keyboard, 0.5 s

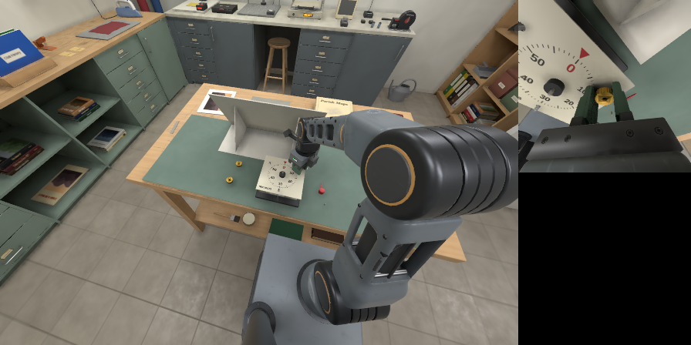R 154 531 386, 0 100 0, 75 0 66, 26. Camera 630, 0 83 56, 100 0 0

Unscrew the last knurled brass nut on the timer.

> q56 x5
